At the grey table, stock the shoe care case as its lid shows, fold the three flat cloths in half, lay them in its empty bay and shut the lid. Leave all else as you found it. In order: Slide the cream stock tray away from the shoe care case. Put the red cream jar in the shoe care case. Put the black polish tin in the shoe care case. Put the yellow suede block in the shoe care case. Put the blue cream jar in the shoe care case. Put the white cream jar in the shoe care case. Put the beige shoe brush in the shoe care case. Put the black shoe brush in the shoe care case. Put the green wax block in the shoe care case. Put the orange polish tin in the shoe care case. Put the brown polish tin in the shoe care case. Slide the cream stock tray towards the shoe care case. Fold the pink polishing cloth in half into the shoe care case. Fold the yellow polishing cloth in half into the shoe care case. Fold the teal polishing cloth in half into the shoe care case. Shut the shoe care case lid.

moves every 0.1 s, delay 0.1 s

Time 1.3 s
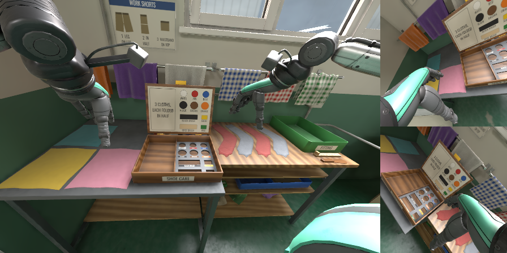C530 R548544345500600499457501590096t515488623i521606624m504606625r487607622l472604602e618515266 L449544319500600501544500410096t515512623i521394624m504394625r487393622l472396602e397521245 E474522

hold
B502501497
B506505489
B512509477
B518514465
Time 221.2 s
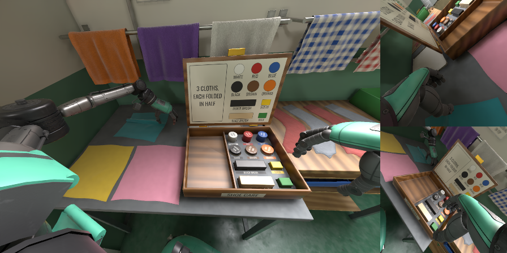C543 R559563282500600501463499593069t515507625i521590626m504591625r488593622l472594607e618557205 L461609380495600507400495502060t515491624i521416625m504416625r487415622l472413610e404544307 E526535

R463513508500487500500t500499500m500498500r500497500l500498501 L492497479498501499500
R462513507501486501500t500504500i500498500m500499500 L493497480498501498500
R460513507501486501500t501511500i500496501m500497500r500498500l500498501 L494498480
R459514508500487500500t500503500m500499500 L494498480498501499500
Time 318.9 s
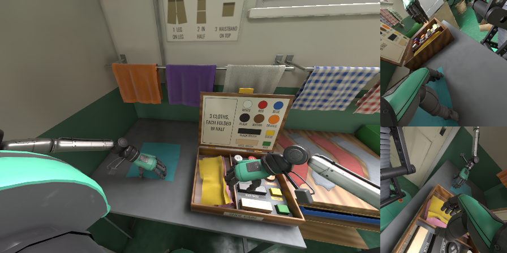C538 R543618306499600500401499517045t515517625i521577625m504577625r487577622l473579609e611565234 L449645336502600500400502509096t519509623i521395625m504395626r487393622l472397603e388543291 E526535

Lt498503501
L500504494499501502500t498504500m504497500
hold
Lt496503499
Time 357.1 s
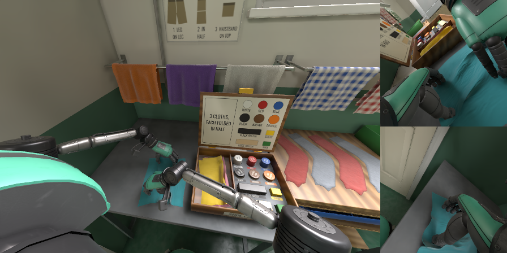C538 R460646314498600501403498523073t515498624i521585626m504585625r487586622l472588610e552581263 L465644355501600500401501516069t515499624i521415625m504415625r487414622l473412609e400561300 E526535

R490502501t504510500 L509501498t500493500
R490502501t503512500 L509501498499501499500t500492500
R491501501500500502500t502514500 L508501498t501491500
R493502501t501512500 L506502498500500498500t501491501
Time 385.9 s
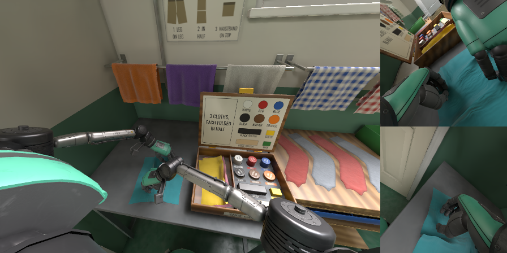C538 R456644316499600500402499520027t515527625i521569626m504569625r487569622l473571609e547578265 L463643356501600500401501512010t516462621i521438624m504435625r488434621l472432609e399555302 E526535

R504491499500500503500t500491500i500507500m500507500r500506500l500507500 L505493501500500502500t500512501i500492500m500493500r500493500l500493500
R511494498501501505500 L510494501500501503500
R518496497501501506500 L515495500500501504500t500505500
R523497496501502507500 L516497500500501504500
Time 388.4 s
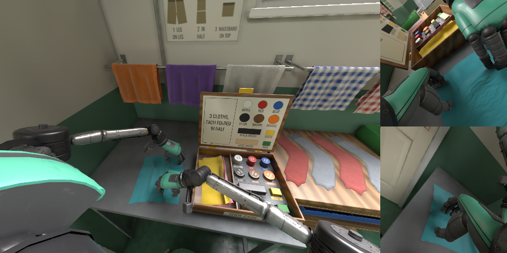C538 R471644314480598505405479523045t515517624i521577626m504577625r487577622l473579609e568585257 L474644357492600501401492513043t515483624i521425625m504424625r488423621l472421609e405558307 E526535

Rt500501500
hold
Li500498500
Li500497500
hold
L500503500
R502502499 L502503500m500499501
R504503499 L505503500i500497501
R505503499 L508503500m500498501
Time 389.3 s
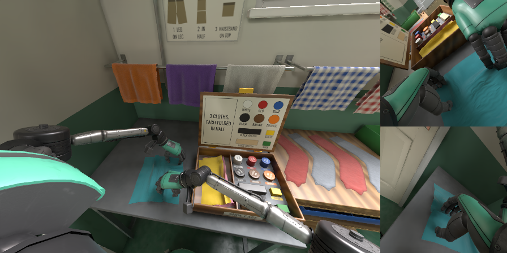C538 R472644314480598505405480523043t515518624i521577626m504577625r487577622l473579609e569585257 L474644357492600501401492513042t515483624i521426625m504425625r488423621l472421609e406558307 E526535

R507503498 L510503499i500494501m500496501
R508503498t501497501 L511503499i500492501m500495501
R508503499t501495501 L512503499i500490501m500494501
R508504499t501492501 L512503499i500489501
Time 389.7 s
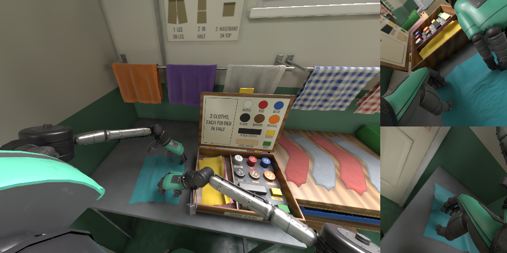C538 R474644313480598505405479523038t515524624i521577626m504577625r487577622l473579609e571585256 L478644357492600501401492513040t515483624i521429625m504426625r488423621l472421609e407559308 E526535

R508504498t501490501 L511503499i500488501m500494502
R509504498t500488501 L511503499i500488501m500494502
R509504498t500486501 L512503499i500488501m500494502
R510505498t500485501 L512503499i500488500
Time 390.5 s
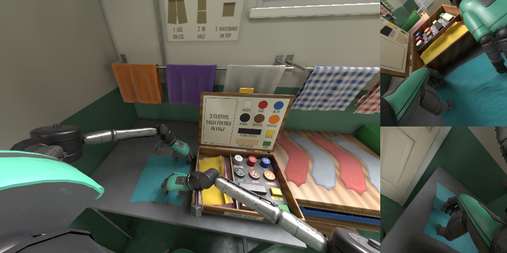C538 R478645312479598505405479523039t515523623i521577626m504577625r487577622l473579609e574585254 L485644357492600501401492513046t515483624i521421625m504424625r488423621l472421609e411560310 E526535

Rt500480501 L503503499m499494501
R505505500t500480501 Li500495501
Rt501479501 Li500495500
Rt501479501 L502503499i501495500m500497501
Li501496500
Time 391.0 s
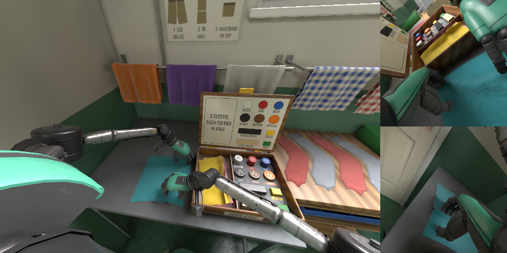C538 R478644312479598505405479523042t515519624i521577626m504577625r487577622l473579609e575585254 L485644357492600501401492513046t515483624i521422626m504422625r488423621l472421609e411560310 E526535

Rt500480500
Rt500480500 Li501497500m500498501
R506506500 L502502499
R508504499t500480500 L502500499i500498501
R506499500 L500495499
R500493501 L496490500i500500501m500498500
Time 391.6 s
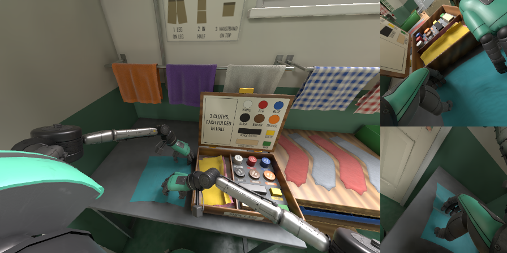C538 R479644312480598505405479523047t515515625i521577626m504577625r487577622l473579609e575585254 L485643356492600501401492513047t515483624i521420626m504422626r488423621l472421609e411560310 E526535

R492491502500500499500 L490489501500500500500i500502499m500502499
R485493503499499497500t499504500 L485494501500500498500i500504499m500503499
R482498505499499494500t500515500 L482498500499500497500
R479499507499499493500t500516500 L480500500499500497500
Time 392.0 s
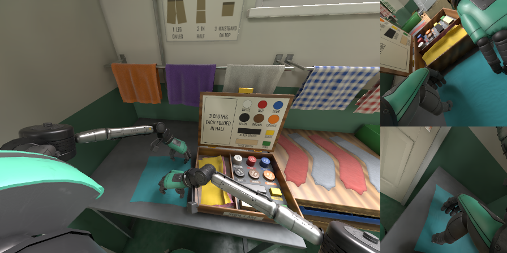C538 R475641313483598504404483522059t515502625i521577626m504577625r487577622l473579609e572584256 L481640356493600501401493513045t515483624i521422626m504423625r488423621l472421609e407558309 E526535

R479500508498499493500t500512499 L479501500500500497500
R480500507498498493500 L480501500500499497500
R483500506499498493500 L482501500500499497500
R487501504499499494500 L484501501500500497500
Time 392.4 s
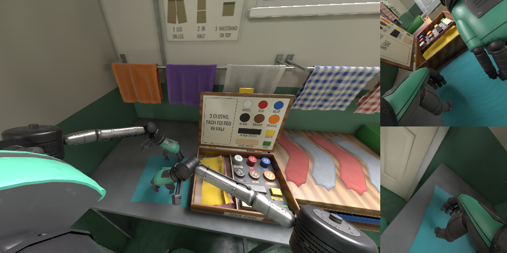C538 R467641316494600501402494520045t515517624i521577626m504577625r487577622l473579609e561580262 L472640356498600500401498512045t515483624i521423625m504423625r488423621l472421609e403556305 E526535

R490504502499500496500 L487503502
R492507501500500498500 L490505502
R494508501500500499500 L493506501
R496507501500500499500 L495505500
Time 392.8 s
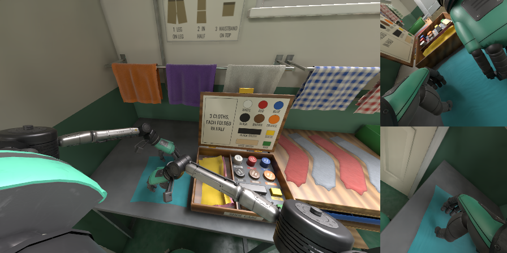C538 R463644317499600500402499520044t515518624i521577626m504577625r487577622l473579609e553578265 L467642357500600500401500512045t515483624i521423625m504423625r488423621l472421609e401556303 E526535

R498505500 L498503500
hold
hold
hold
hold
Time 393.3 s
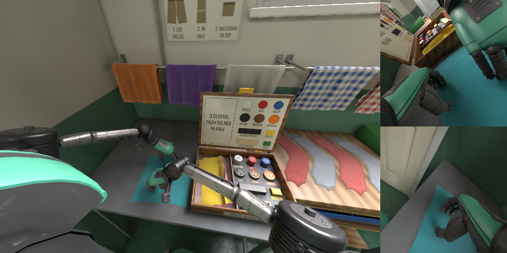C538 R462645317500600499402500520044t515518624i521577626m504577625r487577622l473579609e551579265 L466643357500600500401500512045t515483624i521423625m504423625r488423621l472421609e401557303 E526535

hold
R501501500501500500500 L501503500499500499500
R501502500501500501500 L502505499
R501503499 L502505499
R501504500 L500504500
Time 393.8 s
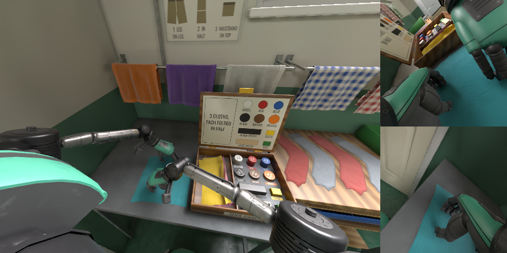C538 R462646317499600500402499520044t515517624i521576626m504577625r487577622l473579609e551579264 L467644357501600499401501512045t515483624i521423625m504423625r488423621l472421609e402557304 E526535

L500505500
Rt500500501
L499504500t500498500
Ri500499499
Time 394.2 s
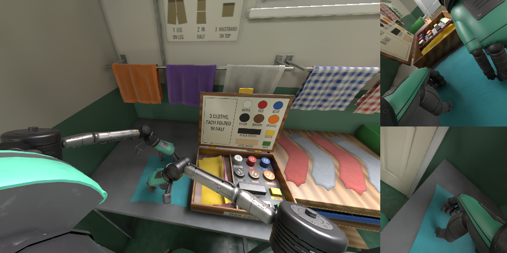C538 R462646317499600501402499520044t515517624i521577626m504577625r487577622l473579609e551579265 L467644358500600500401500512045t515484624i521424625m504424625r488423621l472421609e402558304 E526535

R501504500
Rt501500500 Lt500497500
Ri500501500
hold
L500503500
R501503500t501499500 Lt500497501
hold
Lt500496500
L499504500
Rt502499500
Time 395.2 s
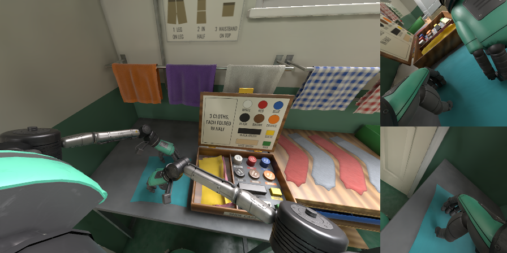C538 R462646317499600501402499520044t514518624i521576625m504577625r487577622l473579609e551579265 L467644357500600500401500512045t515483625i521423625m504423625r488423621l472421609e402558304 E526535

hold
Rt502499501
R501504500 L500503500500500500500
R502504500500500499500m500499500 L499503500m500501500
R503504500 L498503500
R503504500t501500500r500497500l500497500 L497504500t500495500i500502500r500504500l501504500
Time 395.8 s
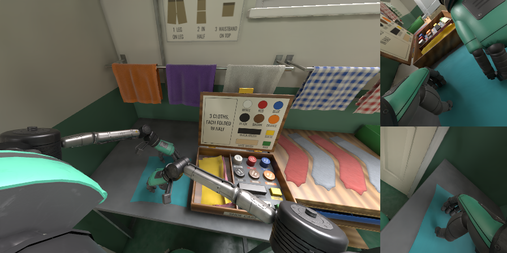C538 R462646317500600501402499520044t515518625i521576625m504577625r487577622l473579609e551579265 L467644357500600500401500512045t515483625i521423625m504423625r488423621l472421609e402557304 E526535

R504504500t501509499i500496500m500498500r500495500l500494500 L497504500t501486498i500507499m500504499r500506500l501506500
R504504500t501519496i499490499m500495499 L497504500t502477495i500512498m500507499
R504504500t502526493i499486498m500492498r500497500 L497504499t502473493i499514497m500508498r500504500l500504500
R504504500t502524493i500488498m500492498r500497500l500497500 L498503499t502478494i499512498m500507499r500504500l500504500
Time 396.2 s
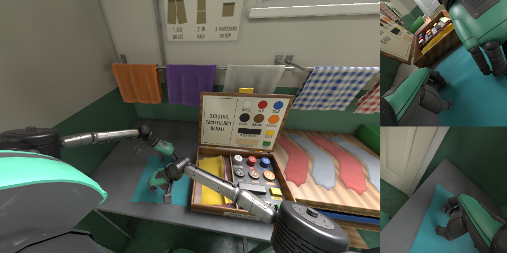C538 R463646317500600501402500520037t515523624i521573625m504576625r487572622l473574609e552579265 L466644358500600500401500512032t515475624i521429625m504426625r488428621l473426609e401557304 E526535

Rt501515495i500488498m500493499r500495500l500496500 L495503500t501489496i500511498m500507499r500505500l500505500
R505503500t500502500i500492499r500494500l500495500 L495503500t500494499i500507499m500507500r500506500l500505500
R505504500t500502500i500492498m500495500r500494500l500494500 L495503499t500498500m500507499r500505500l500505500
R505504501t498481507i500506502m500502502r500498500l500499500 L495504499t500496499i500505499m500507499r500504500l500504500
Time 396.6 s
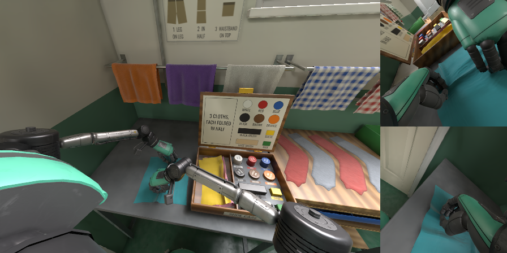C538 R464646317499600501402499520003t517547617i521564624m504566623r487567622l473570609e553580264 L465645357501600500401501512003t517454618i521440623m504432624r488434621l473432609e401557304 E526535

Rt498486506i500503502r500499500l500498500 Li500506499m500507499r500504500l500504500
R505504501t500497502i500498500m500501500r500498500l500498500 L495504499t500494498i500508498m500505499l500503500
R505505501t502515495i500492498m500496499l500497500 L494504499t500494498i500509498m500504500r500503500l500503500
R505505501t502521492i499488496m500494498r500497500l500497500 L494505499t500493497i500510497r500503500l500503500
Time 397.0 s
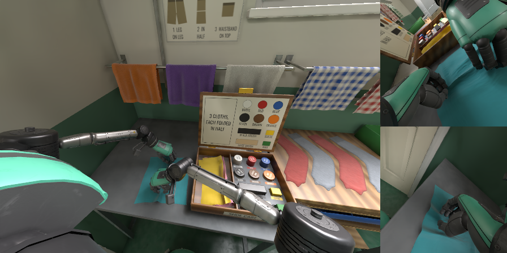C538 R464646317499600501402499520016t515535623i521565625m504567625r487564622l472567609e553580264 L464645357501600500401501512000t517453619i521439624m504439623r488439621l473437610e401557303 E526535

R505505501t501516494 L494505499t500492497i500511497m500503500
R506504501t500506498i499490498r500498500l500498500 L494505499i499512497m500503500r500502500l500502500
R506505501t501506498i500489498m500498500 L493505499t501492497r500502500l500502500
R506505502i500488497m500498500r500498500l500498500 L493505499i499513496m500503500l500502500
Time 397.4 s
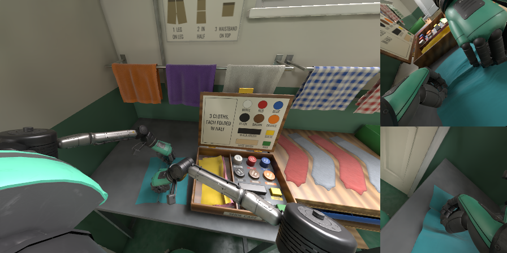C538 R465646317499600501402499520000t517551618i520563624m504561623r487561622l472563609e554580264 L464644357501600500401501512000t517451619i521439625m504442623r488442621l472440609e400557303 E526535

R506505502t501505497i500487496m500497500r500498500l500498500 L492506499t501491496i500515495r500502500l500502500
R507506501t501506498m500497500r500497500l500497500 L493505499m501503499r500502500l500502500
Ri499487496 L493505499t501491496m501503499l500502500
R506505501i499486496 L494505499r500502500
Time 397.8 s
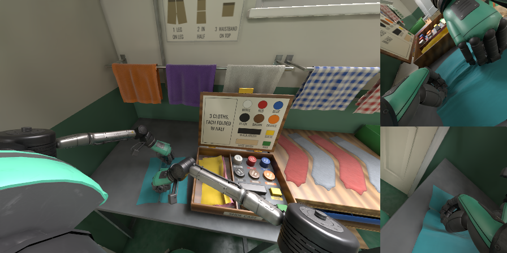C538 R466646317498600501402498520000t517552618i521563625m504558623r487559622l472561609e555580264 L463644357501600500401501512000t517451619i521439625m504443624r488444621l472442610e400557303 E526535

Rt501507497m500498500r500498500l500499500
R505506501i499485495m500497499l500498500 Lt501490496
Ri499485495r500498500 Li499516495
Rt501508496 Lm500504499
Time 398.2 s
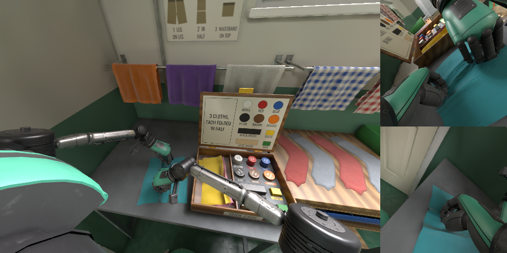C538 R467646317498600501402498520000t517553619i521563625m504557623r487557622l472558609e556580264 L462644357501600500401501512000t517451619i521438625m505443624r488446621l472443609e400557303 E526535

R504505501 Lm500504498l500501500
Ri499484495 L496505500t501489495i500517494m500505498r500501500
Rm501497499
Rr500499500 Ll500501500
Rl500499500
hold
R504504501 L496504499
R503502501 L497502499
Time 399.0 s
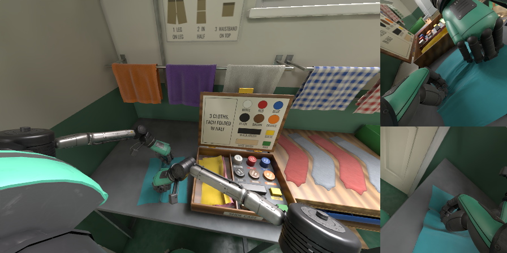C538 R467646317499600501402498520000t517552619i521562626m505556623r487556622l472557609e556580264 L462644357501600500401501512000t517451620i521438626m504444624r488447621l472445609e400556303 E526535

R502499501t501509495 L498499499
R501495501 L500495499
R499491500r500499500 L502490499
R497489500i500486495 L503488499500501501500
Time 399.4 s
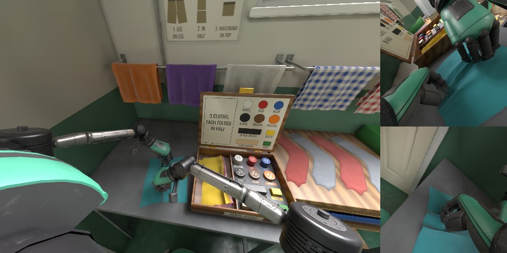C538 R467644317500600501402500520000t516553619i521560625m505556623r487555622l472557609e556579264 L462643356500600500401500512000t517451620i522439626m504445624r488447621l472445609e399556302 E526535

R497489500 L503488500
R497489499 L503489500
R497489499499499500500i499489496m500498500 L503489501500501500500
R497489500t499486506i499501501m499503502r500497500l500498500 L503489501
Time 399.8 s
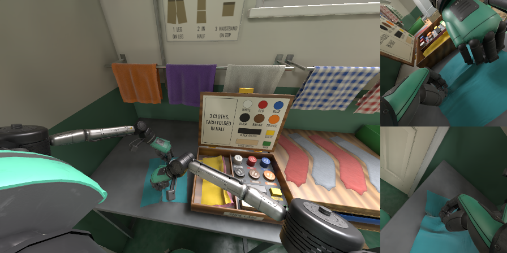C538 R466639317500600501402500520000t516553618i522557625m505555623r487555622l472557609e556578265 L463638356499600500401499513000t517451620i522439626m504445624r488447621l472445609e398554302 E526535

R498493500t499489506i499497500m499499502r500494500l500495500 L503493500
Ri499495500r500497500l500496500
Rt500497503i500494500m500497501
Ri500495500m500495500
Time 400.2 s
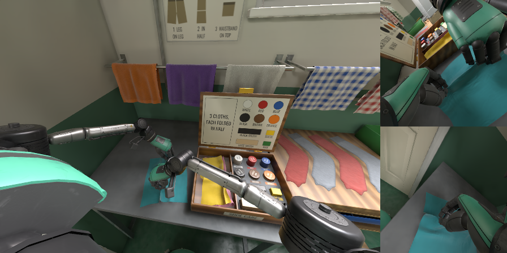C538 R465637317500600500402500519000t514543624i521555625m504555625r487550622l472553609e556577266 L464636356499600500401499514000t517451620i522439626m504445624r488447621l472445609e398553302 E526535

Rt501501500i500497500m501500500
R500499500500500501500t501500499i500499499m500502500r500501500l500502500
R500498500t501499499m500502500r500502500
R500498500501501502500t500493499i500505499m500505500r500508500l500507500
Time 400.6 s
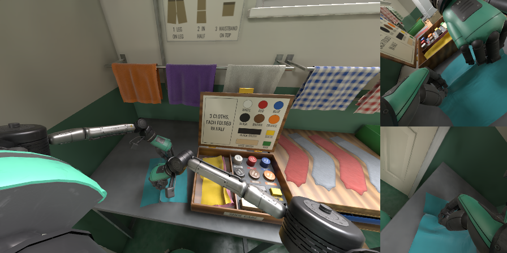C538 R465637317499600500402499519000t515542625i521553626m504554625r487551622l472553609e556577266 L464636356499600500401499514000t517451620i522439626m504445624r488447621l472445609e398553302 E526535

R500499499501501502500t500497500i500502500m500501500r500504500l501504500
R501500499500500502500t500493500i500507500m500506500r500508500l500507500
R501500500500500503500t500497500i500503500m500502500r500503500l500504500
Rt500492500i500508500m500507500r500508500l500508500
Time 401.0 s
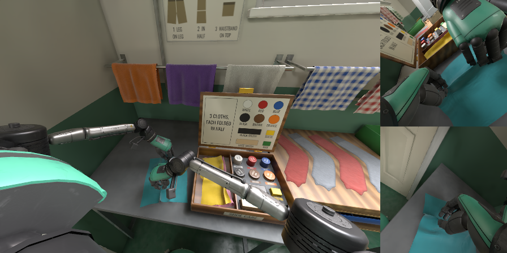C538 R465637317496600500402496520007t515536624i521558625m504558625r487559622l472560609e558578265 L464636356499600500401499514000t517451620i522439626m504445624r488447621l472445609e398553302 E526535

R500500500501501502500t500498500i500502500m500502500r500502500l500502500
R499501500501500502500t500493500i500506500m500506500r500506500l500506500
R500502500501500503500t500498500i500502500m500502500r500501500l500502500
Rt500493500i500507500m500507500r500507500l500507500
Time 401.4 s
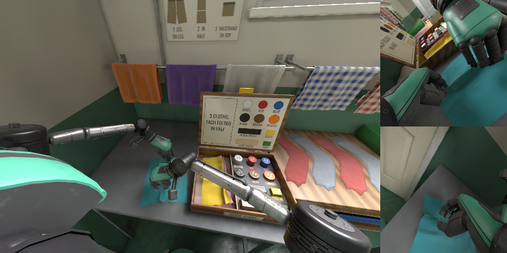C538 R465637317493600502402493520018t515530624i521563625m504563625r487564622l472566609e559579264 L464636356499600500401499514000t517451620i522439626m504445624r488447621l472445609e398553302 E526535

R500502500500500502500t500498500i500502500m500502500r500502500l500502500
R500502500500500502500t500493500i500507500m500507500r500507500l500507500 L500499500
R500503500500500502500t500498500i500502500m500502500r500502500l500502500
R500503500500500502500t500493500i500507500m500507500r500507500l501507500
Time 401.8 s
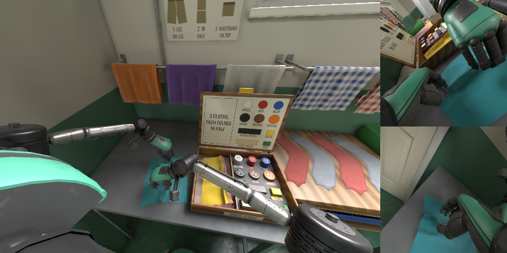C538 R465638317490599502403490520029t515525624i521569625m504569625r487570622l472571609e559580263 L464636356499600500401499514000t517451620i522439626m504445624r488447621l472445609e398553302 E526535

R500503500501500502500t500489500i500510500m500510500r500510500l501509500
R501504500t500488500i500511500m500511500r500511499l501509500
R501505499l500507500
R500506499
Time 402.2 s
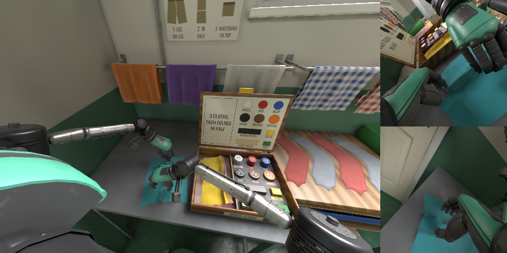C538 R465640317488599503403487520051t515514624i521580625m504580625r487580622l473581609e559581262 L464636356499600500401499514000t517451620i522439626m504445624r488447621l472445609e398553302 E526535

R500506500500500501500
R500506500
R500506500
R500504500
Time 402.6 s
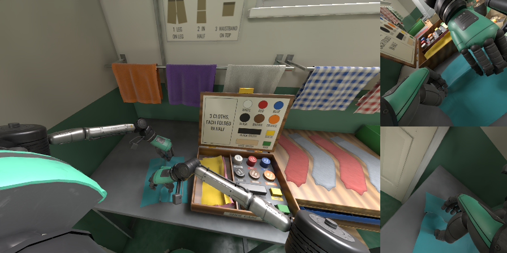C538 R465642317487599503403486520055t515512624i521581625m504581625r487582621l473583610e559583261 L464636356499600500401499514000t517451620i522439626m504445624r488447621l472445609e398553302 E526535

hold
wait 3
R500501500
R499504500
R499505500
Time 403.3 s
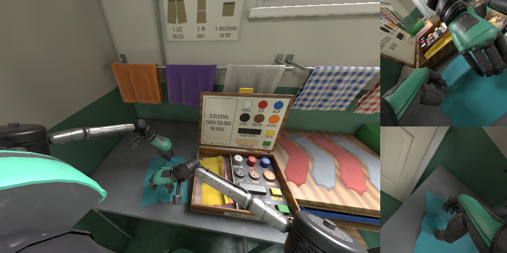C538 R465643317487599503403486520055t515512624i521581625m504581625r487582621l473583610e558583261 L464636356499600500401499514000t517451620i522439626m504445624r488447621l472445609e398553302 E526535

R499504500
R500503500
R500504500t500501500
hold
R501503500
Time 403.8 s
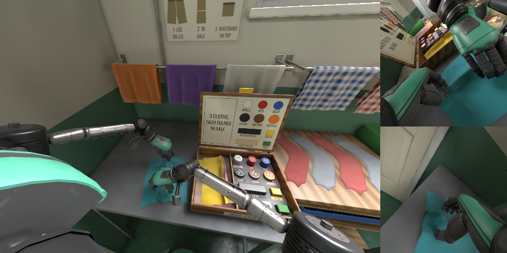C538 R464645318487599503403486520056t515511624i521581625m504581625r487582621l473583610e557583261 L464636357499600500401499514000t517451620i522439626m504445624r488447621l472445609e398553302 E526535

Rt501502501
Rt501502501
hold
Rt501503500
R501503500
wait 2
Rt500503500i500498500m500498500r500498500l500499500
Rt500506500i500497500r500494500l500494500
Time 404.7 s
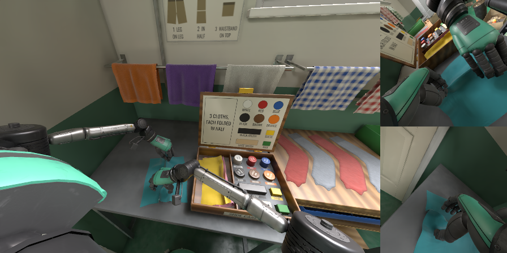C538 R465644318487599503403487520055t515512624i521581625m504581625r487582621l473583610e557583261 L464636356499600500401499514000t517451620i522439626m504445624r488447621l472445609e398553302 E526535

R500503499t500502500i500498500r500499500l500500499
Rt500508500i500496500m500498500r500495500l500496500
Rt500502500i500499500r500499500l500500499
Rt501504500i500499500r500496500l500496500
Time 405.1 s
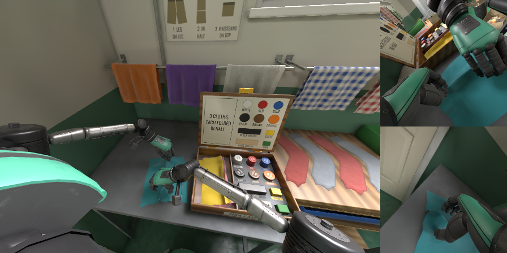C538 R465645317487599503403487520051t514513625i521578625m504579625r487578621l472580609e557583261 L464636356499600500401499514000t517451620i522439626m504445624r488447621l472445609e398553302 E526535

Rt501513498i500495499m500497499r500496500l500496500
Rt501504500i500499500m500499500r500501500l500501500
Rt501511499i500496500m500497500r500497500l500497500
R499501500t500500501i500503501m500500501r500503500l500503500
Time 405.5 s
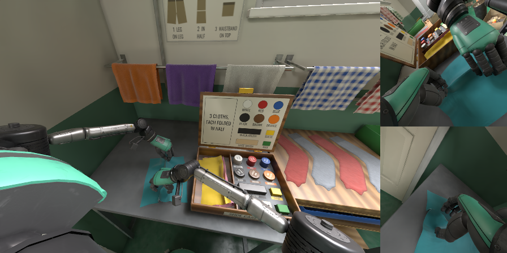C538 R465645317487599503403487520045t515516624i521575625m504577625r487575621l472577609e557583261 L464636356499600500401499514000t517451620i522439626m504445624r488447621l472445609e398553302 E526535

R499502500t500502500i500500501m500498500r501500500l500500501
Rt501505500i500498500r500497500l500497500
R500503500t500503500i500498500m500498500r500499500l500498500
Rt501505500i500497500m500499500r500496500l500495500
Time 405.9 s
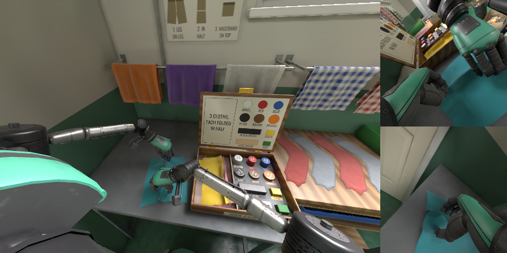C538 R465645317487599503403487520044t515516624i521574626m504575625r487574621l472576609e557583261 L464636356499600500401499514000t517451620i522439626m504445624r488447621l472445609e398553302 E526535

Rt501514498i500494499m500497499r500496500l500496500
Rt500505500i500499500m500499500r500500501l500501500
Rt501510499i500496499m500497500r500496500l500497500
Rt500499500i500501500m500500501r500501500l500501500
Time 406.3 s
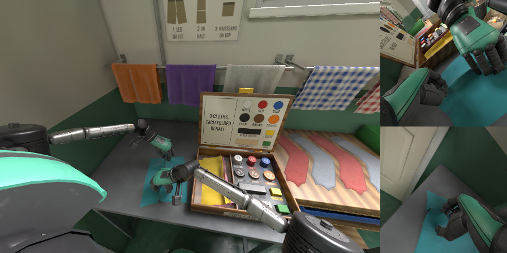C538 R465645317487599503403487520037t515520624i521571625m504573625r487571622l472574609e557583261 L464636356499600500401499514000t517451620i522439626m504445624r488447621l472445609e398553302 E526535

Rt501505500i500497500m500499500r500497500l500496500
Rt501515497i500493499m500497499r500497500l500496500
Rt500504500i500499500m500497500r500499500l500499500
R499503499t500505500i500499500m500498500r500496500l500497500
Rt500496502r500499500l501500500
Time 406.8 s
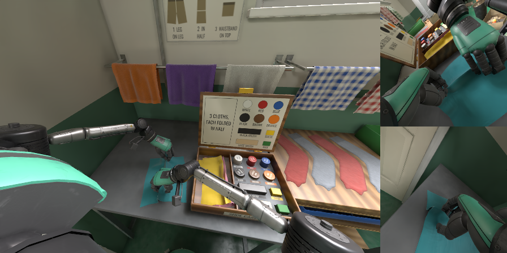C538 R465645317487599503403487520025t515528623i521565625m504570625r487568622l472569610e557584261 L464636356499600500401499514000t517451620i522439626m504445624r488447621l472445609e398553302 E526535

Rt500499500r500497500l501497500
R501503500t501509498i500495499m500497499r500497500l500497500
Rt501500500i500501500m500499500r500501500l500500499
Rt501509498i500497499m500498499r500498500l500498500
